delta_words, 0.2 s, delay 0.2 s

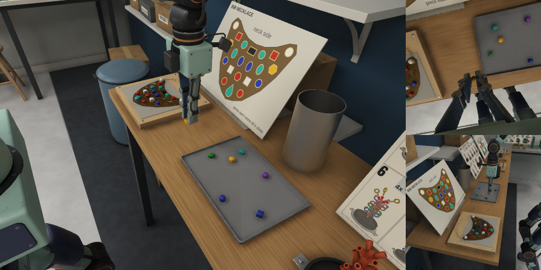R -26 377 545, 0 100 0, 54 0 -84, 13. Base. Camera 489, 1 63 77, 100 -2 0

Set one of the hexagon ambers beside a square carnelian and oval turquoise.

R left 29 up 4 away 61 ccw 18 close 13 B500500500
